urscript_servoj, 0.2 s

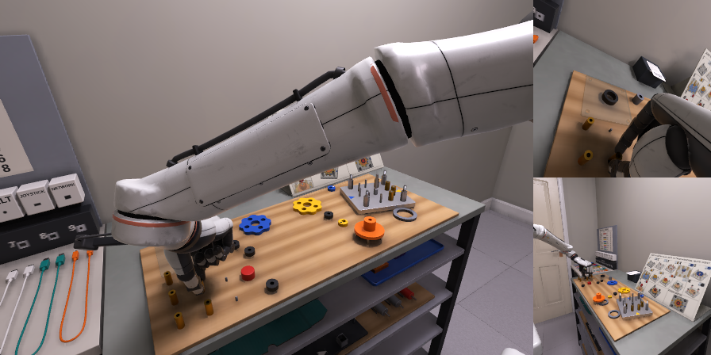R joints -38 22 93 -64 74 77, 624 265 841, 3 -2 -100, 76 -64 4, 0, tips 22 50 176, 23 80 178, 9 62 105, -14 57 93, -30 55 84. Torso joints 332. Base. Camera 187 414 1257, 71 -56 -42, -65 -76 -8
servoj([-0.6564, 0.3785, 1.6282, -1.1233, 1.3002, 1.3391])
rq_move(255)
set_thumb([0.022, 0.050, 0.176])
set_index([0.023, 0.080, 0.178])
set_middle([0.009, 0.062, 0.105])
set_ring([-0.014, 0.057, 0.093])
set_little([-0.030, 0.055, 0.084])
set_torso([0.332])
set_base([0.000, 0.000, 0.0000])

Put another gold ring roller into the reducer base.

servoj([-0.6558, 0.3756, 1.6224, -1.1228, 1.3075, 1.3293])
set_thumb([0.023, 0.060, 0.174])
set_index([0.025, 0.069, 0.174])
set_middle([0.009, 0.060, 0.101])
set_ring([-0.014, 0.057, 0.090])
set_little([-0.029, 0.056, 0.080])
set_base([0.000, 0.000, 0.0001])
